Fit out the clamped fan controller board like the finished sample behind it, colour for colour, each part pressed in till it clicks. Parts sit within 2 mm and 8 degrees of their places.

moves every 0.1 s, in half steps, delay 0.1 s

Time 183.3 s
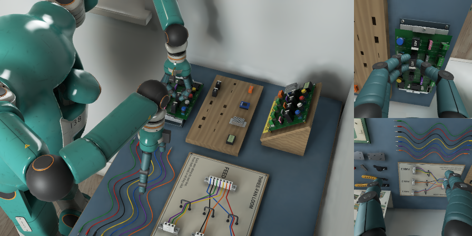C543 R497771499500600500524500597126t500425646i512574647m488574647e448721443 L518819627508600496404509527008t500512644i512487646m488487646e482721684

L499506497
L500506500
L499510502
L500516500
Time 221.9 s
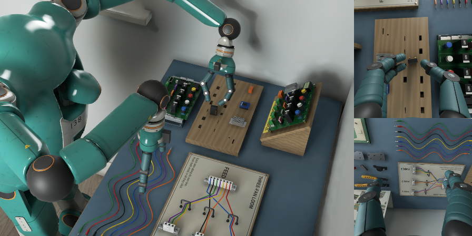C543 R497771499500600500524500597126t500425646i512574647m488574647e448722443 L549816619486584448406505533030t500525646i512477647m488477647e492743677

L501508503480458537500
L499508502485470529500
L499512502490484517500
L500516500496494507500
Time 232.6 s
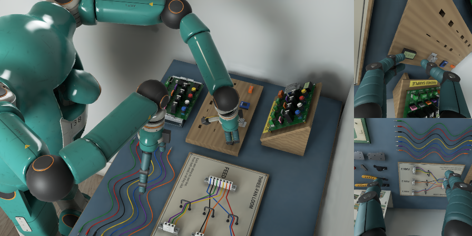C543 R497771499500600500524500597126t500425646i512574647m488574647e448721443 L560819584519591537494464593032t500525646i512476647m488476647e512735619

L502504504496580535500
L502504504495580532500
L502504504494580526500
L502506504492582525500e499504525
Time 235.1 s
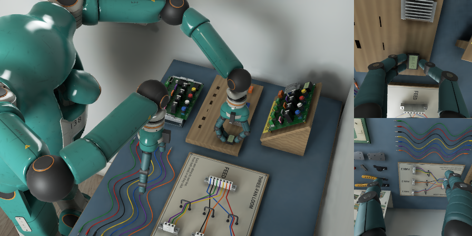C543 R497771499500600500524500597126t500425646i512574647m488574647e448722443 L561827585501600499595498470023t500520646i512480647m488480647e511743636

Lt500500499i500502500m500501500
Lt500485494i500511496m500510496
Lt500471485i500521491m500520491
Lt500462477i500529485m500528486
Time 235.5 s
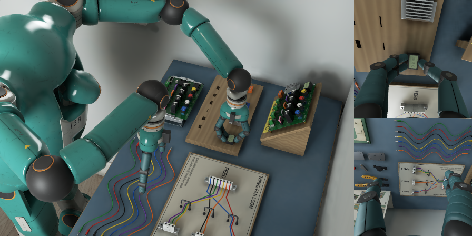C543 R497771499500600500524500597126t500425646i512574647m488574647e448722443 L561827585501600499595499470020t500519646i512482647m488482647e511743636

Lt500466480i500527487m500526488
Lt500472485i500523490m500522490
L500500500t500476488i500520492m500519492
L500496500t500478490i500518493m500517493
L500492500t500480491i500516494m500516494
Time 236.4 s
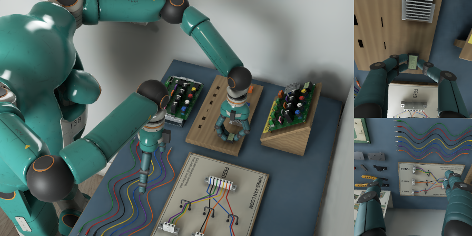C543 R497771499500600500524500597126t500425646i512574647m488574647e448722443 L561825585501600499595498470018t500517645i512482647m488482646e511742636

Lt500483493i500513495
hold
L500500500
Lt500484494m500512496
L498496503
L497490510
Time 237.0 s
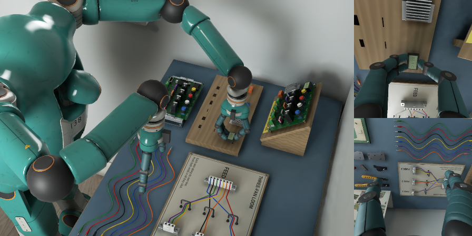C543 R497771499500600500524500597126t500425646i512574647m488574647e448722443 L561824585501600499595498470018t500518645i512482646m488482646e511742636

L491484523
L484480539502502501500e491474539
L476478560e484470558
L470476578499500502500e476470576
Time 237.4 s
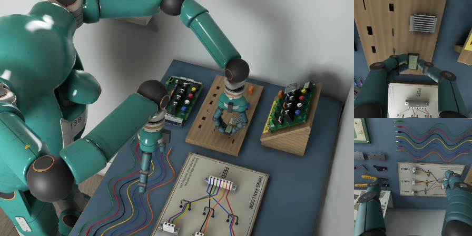C543 R497771499500600500524500597126t500425646i512574647m488574647e448722443 L558821592501600500595499469018t500518645i512482646m488482646e510738642

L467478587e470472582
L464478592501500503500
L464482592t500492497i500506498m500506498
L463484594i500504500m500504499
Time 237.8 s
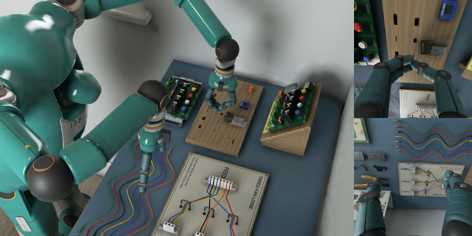C543 R497771499500600500524500597126t500425646i512574647m488574647e448722443 L551816611501600500595499469000t500503640i512494642m488492643e503732659

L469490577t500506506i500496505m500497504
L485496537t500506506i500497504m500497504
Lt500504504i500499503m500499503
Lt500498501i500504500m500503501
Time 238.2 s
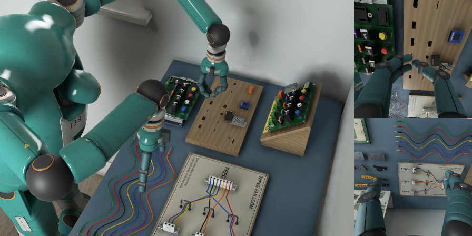C543 R497771499500600500524500597126t500425646i512574647m488574647e448721443 L546814624500600500595500469000t500508645i512491646m488490646e495729672

L501498498500500500500t500497500i500505500m500505500
L500492500t500499500i500502500m500503500
L504486498500498500500t500500499i500500499m500500499
L514488492500494500500t500506500i500494500m500494500
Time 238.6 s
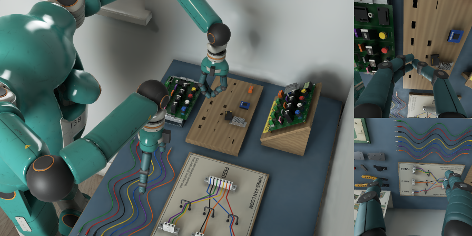C543 R497771499500600500524500597126t500425646i512574647m488574647e448722443 L546813624500600500595500469000t500506645i512494647m488494647e495729672

L523496485499490497500t500514500i500486500m500486500
L527506481501490498500t500518501i500483501m500483501
L533514480500490500500m500487500
L536522479500490500500t500508500i500492500
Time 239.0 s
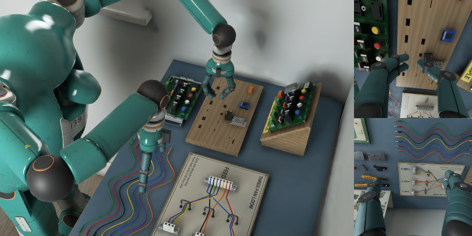C543 R497771499500600500524500597126t500425646i512574647m488574647e448721443 L551813620501600500597499476022t500520646i512481647m488481647e497729668

L536526479500490500500
L533528480501490498500
L526528483499492497500
L519524488498492499500
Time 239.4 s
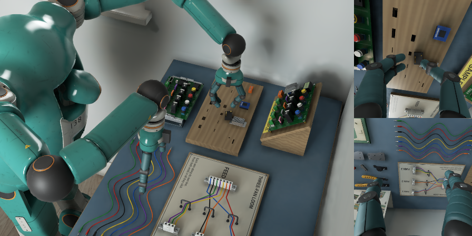C543 R497771499500600500524500597126t500425646i512574647m488574647e448721443 L558818616501600500599499483032t500525646i512476647m488476646e502734661

L515520490500494500500
L509516493501496498500
L504512498501496498500
hold
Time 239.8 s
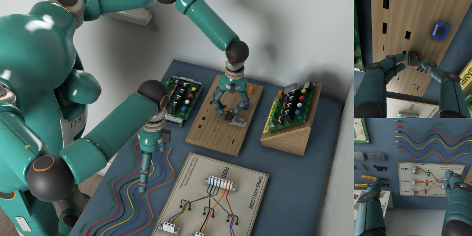C543 R497771499500600500524500597126t500425646i512574647m488574647e448721443 L561822614502600500599498487032t500525645i512476647m488476646e504738657

hold
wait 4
L502502501
hold
hold
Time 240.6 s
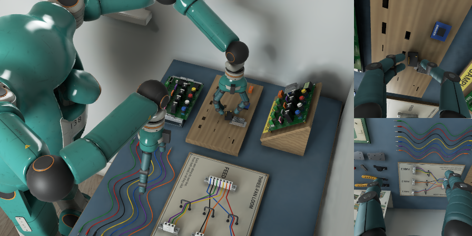C543 R497771499500600500524500597126t500425646i512574647m488574647e448721443 L561823614502600500599498488032t500525645i512476647m488476646e504738657

hold
L498508499
L497516501
L499518502e502502497
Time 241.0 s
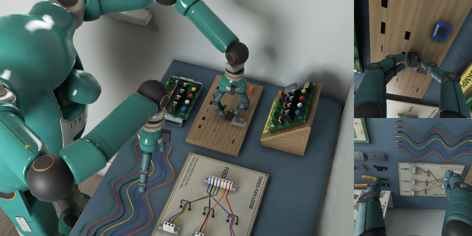C543 R497771499500600500524500597126t500425646i512574647m488574647e448721443 L561824614502600500599498488032t500525645i512476647m488476646e505739656

L500512500
L501506498
L500504500
hold
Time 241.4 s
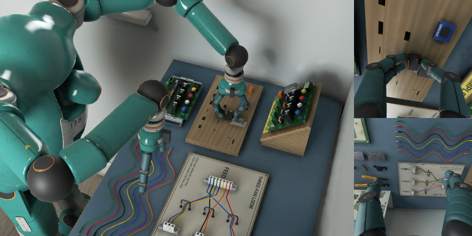C543 R497771499500600500524500597126t500425646i512574647m488574647e448722443 L561827614502600500599498488032t500525645i512476647m488476646e505739656

hold
Lt500496500i500504500m500504500
Lt500495500i500505500
Lt500495500i500505500m500504500
Lt500495500i500505500m500505500
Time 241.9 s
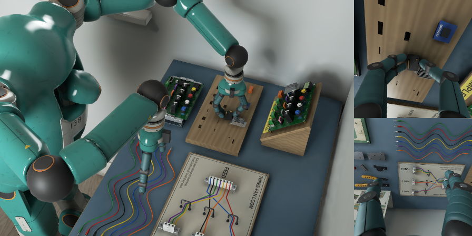C543 R497771499500600500524500597126t500425646i512574647m488574647e448722443 L561827614502600500599498488025t500522645i512479647m488479646e505740656

Lt500495500i500505500
Lt500499500i500501500m500505500
Lt500497499i500502499m500502499
Lt500494497i500505498m500504498
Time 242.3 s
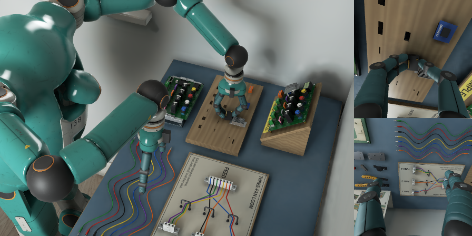C543 R497771499500600500524500597126t500425646i512574647m488574647e448722443 L561827614502600500599498488021t500520646i512481647m488481647e505740656

Lt500491497i500506498m500504498
Lt500492497m500505498
Li500507498m500506498
hold
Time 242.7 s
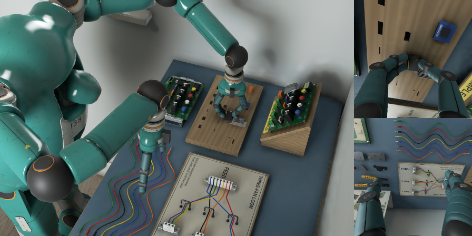C543 R497771499500600500524500597126t500425646i512574647m488574647e448722443 L561827614502600500599498488020t500519645i512482647m488481646e505740656

hold
hold
L497498501500502500500
L493498500500504500500
L491498499500508500500
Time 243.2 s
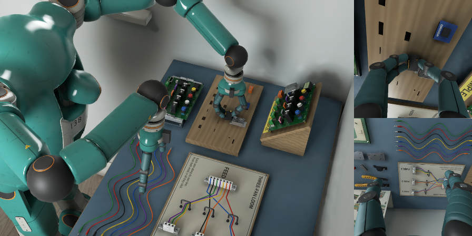C543 R497771499500600500524500597126t500425646i512574647m488574647e448722443 L560827614502600500599498487020t500519645i512482647m488482646e505739656

L486500501500514500500
L478500501500518500500
L474500501500520500500
L474500501500520500500
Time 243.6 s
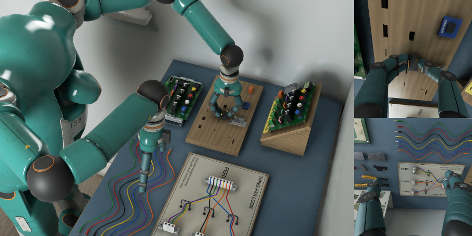C543 R497771499500600500524500597126t500425646i512574647m488574647e448722443 L557827614502600500597498476020t500519645i512482647m488482646e504739658

L476500502499520502500
L476500502499518502500
L480500502500516500500
L483500501500514500500
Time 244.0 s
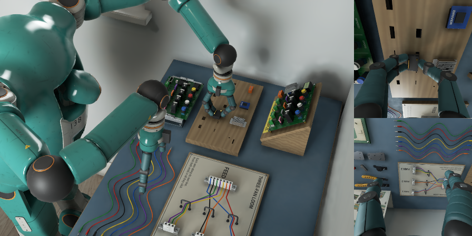C543 R497771499500600500524500597126t500425646i512574647m488574647e448722443 L551827615502600499592498461020t500519645i512482647m488482646e501737663

L488500500500508500500
L493500500500504500500
L497502501
Lt500494498i500505498m500504499
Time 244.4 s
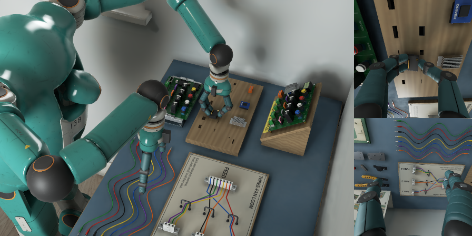C543 R497771499500600500524500597126t500425646i512574647m488574647e448722443 L549827615502600500590498457020t500519645i512482647m488482646e501737664

Lt500498500i500502500m500501500
Lt500501500i500499500m500499500
Lt500502500i500498500m500498500
Lt500503500i500497500m500497500
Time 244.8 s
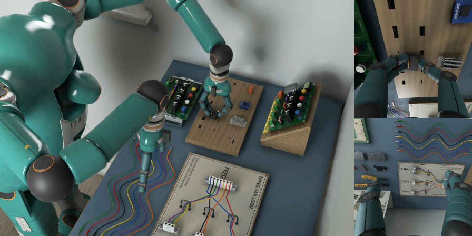C543 R497771499500600500524500597126t500425646i512574647m488574647e448722443 L549827615502600500590498457022t500520646i512481647m488480647e501737664

Lt500504500i500496500m500496500
Li500496500m500497500
L500500500500502500500t500503500
hold
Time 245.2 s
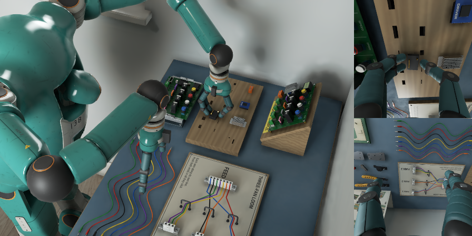C543 R497771499500600500524500597126t500425646i512574647m488574647e448722443 L549827615502600499590498457030t500524646i512477647m488477647e501737664

hold
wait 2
L500488500
L500478500503500499500t500499500i500501500
L499478497516504493500t500495499i500504499m500503499
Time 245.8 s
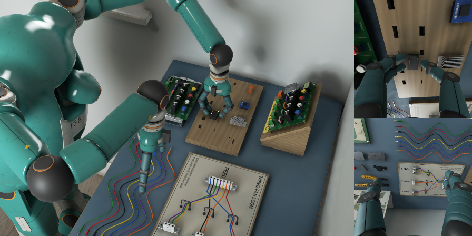C543 R497771499500600500524500597126t500425646i512574647m488574647e448722443 L549826615502600500590498456031t500525646i512476647m488477647e501737664

L497486494533512487500t500499500i500501500m500501500e518476462
L495492488553518480500t500496499i500503499m500503500
L496492486565520476500t500501500i500500501m500500501
L495500485574522477500i500501500
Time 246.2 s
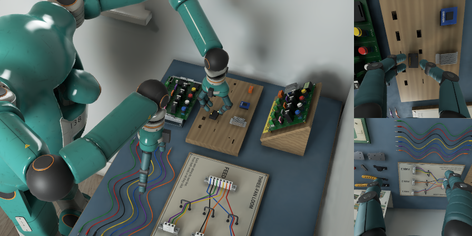C543 R497771499500600500524500597126t500425646i512574647m488574647e448721443 L549822614514595528585502448026t500522645i512478646m488478646e506732651

L496502486578522479500i500499500
L496508486574518481500
L497512489565514485500
L498514492548510489500
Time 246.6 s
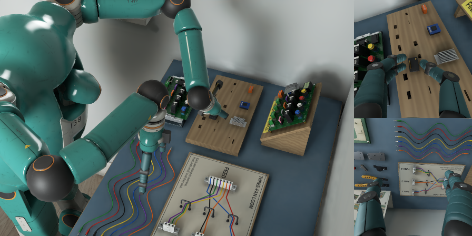C543 R497771499500600500524500597126t500425646i512574647m488574647e448721443 L548822612532568566580518442028t500523645i512478646m488478647e511737631

L499512495532506493500
L498508499516502496500
hold
hold
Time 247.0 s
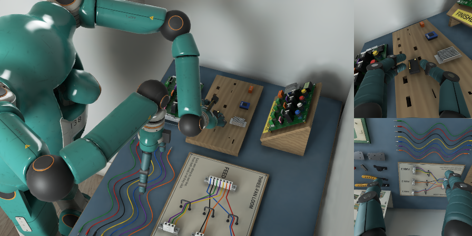C543 R497771499500600500524500597126t500425646i512574647m488574647e448721443 L548824611539547579578529445028t500523645i512478646m488478647e511746617

hold
L499510502499500502500
L499516502498500503500
L500516500
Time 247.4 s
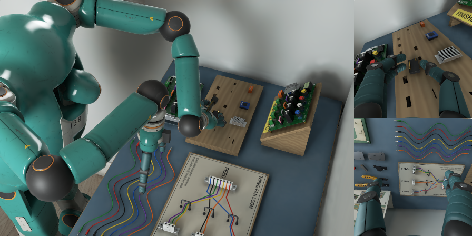C543 R497771499500600500524500597126t500425646i512574647m488574647e448721443 L548825612539547579578529445028t500523645i512478646m488478647e511746617

L500510500
L500506500
L500506500
hold
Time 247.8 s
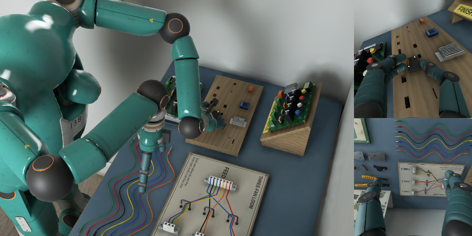C543 R497771499500600500524500597126t500425646i512574647m488574647e448721443 L548827612538548579578529445027t500522645i512478646m488478647e511748617

L497506501t500501501
Lt500498501i500504500m500505500
Lt500497501i500505500m500506500
Lt500496500m500506499
Lt500495500i500505500m500506499
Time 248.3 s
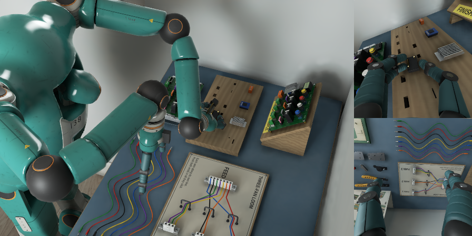C543 R497771499500600500524500597126t500425646i512574647m488574647e448721443 L548827611539547579578528445023t500520645i512480646m488481647e511748617

Lt500500499i500505500m500501499
Lt500499500i500499500m500502500
Lt500495498i500502499m500505498
Lt500490497i500505498m500509497
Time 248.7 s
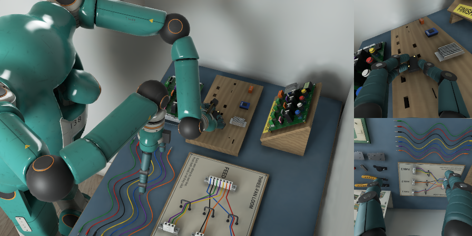C543 R497771499500600500524500597126t500425646i512574647m488574647e448721443 L548827612539548579578529445018t500519645i512485646m488482647e511748617

Lt500487495i500508497m500512496
hold
Li500505498m500513495
Lt500490497m500515495
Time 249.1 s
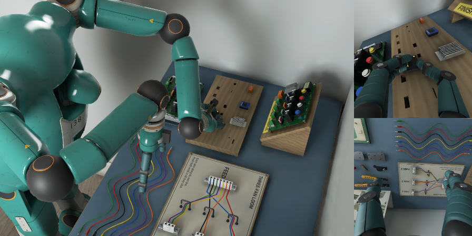C543 R497771499500600500524500597126t500425646i512574647m488574647e448721443 L548827612538548579578529445012t500515644i512490644m488481647e511748617

Lt500491497i500501500
L500500500
L500490500498500499500e502484501
L499480502494500499500
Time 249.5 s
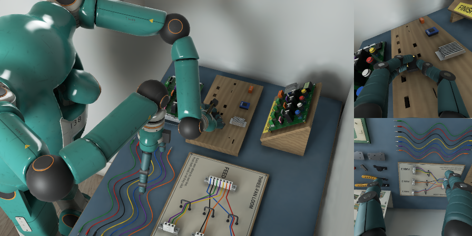C543 R497771499500600500524500597126t500425646i512574647m488574647e448721443 L548827612538548579578529445011t500515644i512492643m488481647e511748617

L499478502481498496500t500495498i500497501m500512496
L499484502471496494500t500498500i500495502m500509497
L499486502464496495500
L499488502464496495500t500497499
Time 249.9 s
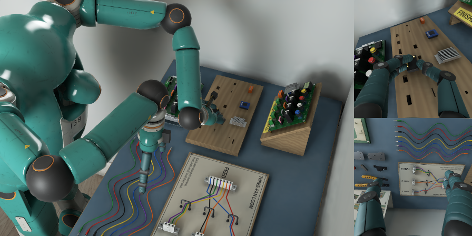C543 R497771499500600500524500597126t500425646i512574647m488574647e448721443 L548824612539556573579520442013t500516645i512490644m488481647e512741623

L499490502463494496500
L499492502464494497500
L499490502464494497500
L497492501463492499500
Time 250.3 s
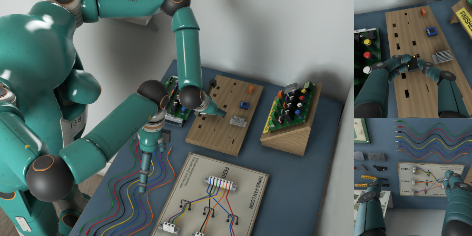C543 R497771499500600500524500597126t500425646i512574647m488574647e448721443 L548822612539573556582501442015t500517645i512488645m488482647e510735637

L497494501463490499500
L496496502464490502500
L496498502464492502500
L499498502464490502500
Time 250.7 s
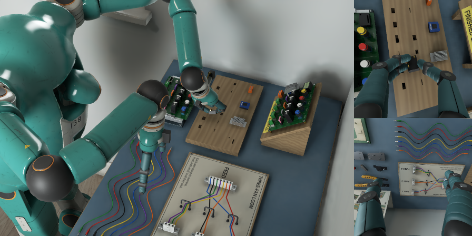C543 R497771499500600500524500597126t500425646i512574647m488574647e448721443 L547820611536586536585486450015t500517645i512488645m488482647e507731651

L499498502465490505500
L499498502465490505500
L497500501465488505500
L497502501465488507500
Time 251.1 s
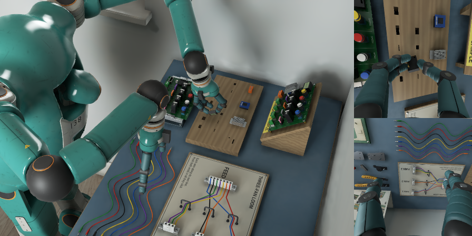C543 R497771499500600500524500597126t500425646i512574647m488574647e448721443 L547820611532594515589476461015t500517645i512488645m488482647e501730663

L499502502464490509500
L499502502466490510500e474496536
L496504502468488511500
L497504501468488511500
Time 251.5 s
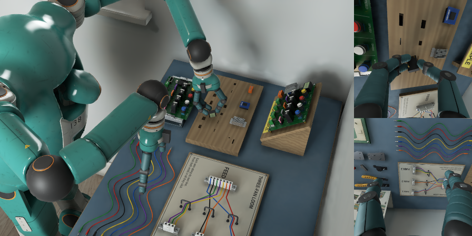C543 R497771499500600500524500597126t500425646i512574647m488574647e448721443 L546820611525596492593473476015t500517645i512488645m488482647e495730672

L499506502467488513500
L501506503466488515500
L499506502468490516500
L499508502470490515500
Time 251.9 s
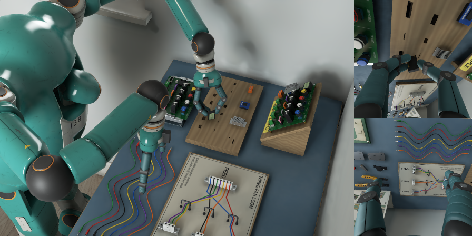C543 R497771499500600500524500597126t500425646i512574647m488574647e448721443 L545821611518594470597478491015t500517645i512488645m488482647e491732677

L500510500477492512500
L502514501484494507500
L500510500491498504500
hold
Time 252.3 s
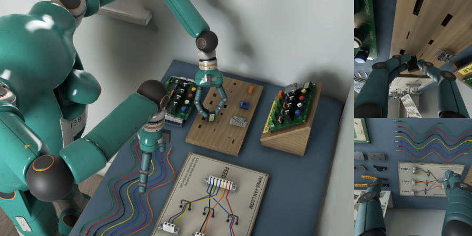C543 R497771499500600500524500597126t500425646i512574647m488574647e448721443 L546823611512588455599486500015t500517645i512488645m488482647e488737680

hold
hold
L499502502501498494500
L497502501502498489500
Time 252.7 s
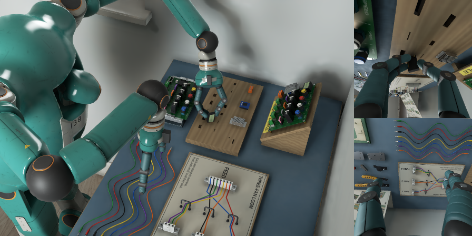C543 R497771499500600500524500597126t500425646i512574647m488574647e448721443 L545824611512588454599487500015t500517645i512488645m488482647e488738680

L498502499501500491500
L500502500
hold
L500502500t500496499m500506498
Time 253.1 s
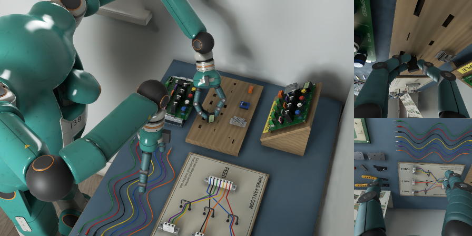C543 R497771499500600500524500597126t500425646i512574647m488574647e448721443 L545824611517587454598481500015t500517645i512488645m488482647e487737681

Lt500499500m500502500
Lt500501500i500499500m500499500
Lt500502500i500497500m500498500
Lt500503500i500496500m500497500
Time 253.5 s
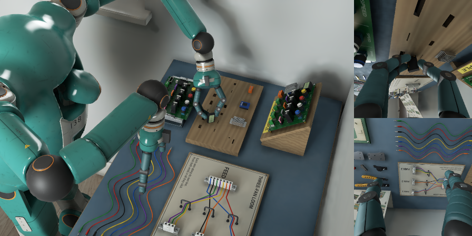C543 R497771499500600500524500597126t500425646i512574647m488574647e448721443 L545824611517587454598481500017t500519646i512487645m488481647e487737681

Lt500504500i500495500m500495500
Lt500504500i500493501m500497500
hold
hold
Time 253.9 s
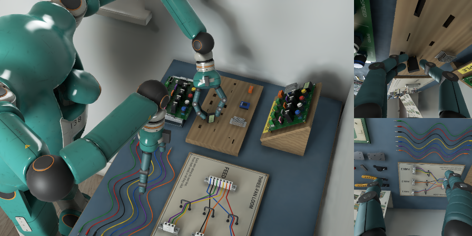C543 R497771499500600500524500597126t500425646i512574647m488574647e448721443 L545824611517587454598481500026t500523646i512481646m488477647e487737681

Li500497501
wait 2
L500486500
L500472500502498501500t500501500i500499500
L500462500502494504500e497472501
